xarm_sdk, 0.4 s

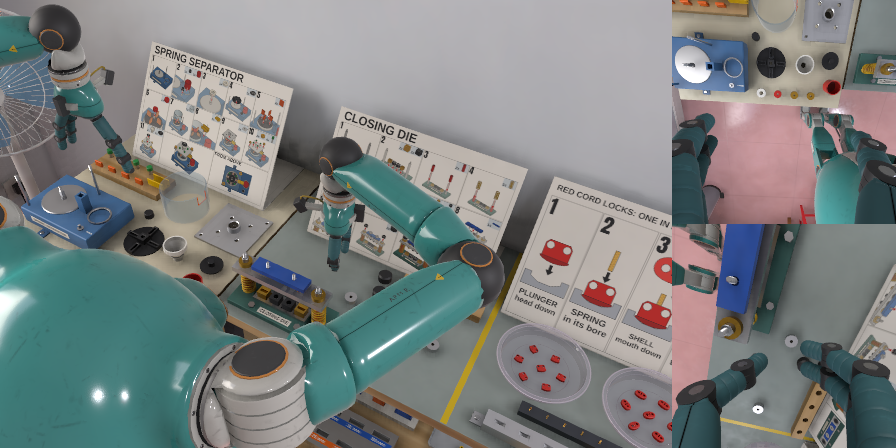R 454 -102 951, -1 0 -100, 94 34 -1, 31, tips 0 -24 145, 12 24 146, -12 24 146. L 309 320 1128, 0 0 -100, 0 -100 0, 126, tips 0 75 145, 12 -74 147, -12 -74 147. Base. Camera -233 -458 1794, 63 33 -70, 49 -87 3
right.set_servo_cartesian([453.9, -102.4, 951.0, -179.6, 0.0, 109.8])
right.set_gripper_position(209)
right.move_thumb(0.0, -24.5, 145.3)
right.move_index(11.5, 23.7, 146.2)
right.move_middle(-11.5, 23.6, 146.2)
left.set_servo_cartesian([309.2, 320.3, 1127.8, 179.9, -0.2, 0.0])
left.set_gripper_position(850)
left.move_thumb(0.0, 75.1, 145.4)
left.move_index(11.5, -74.0, 146.6)
left.move_middle(-11.5, -74.0, 146.6)
base.move(0.0, 0.0, 0.0)

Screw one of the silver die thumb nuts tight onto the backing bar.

right.set_servo_cartesian([473.7, -127.1, 870.2, -179.9, 0.1, 124.9])
right.set_gripper_position(213)
right.move_thumb(0.0, -24.6, 145.7)
right.move_index(11.5, 24.1, 146.2)
right.move_middle(-11.5, 24.0, 146.2)
left.set_servo_cartesian([309.1, 320.5, 1127.9, 179.9, -0.2, 0.0])
base.move(-0.1, -0.2, 0.0)
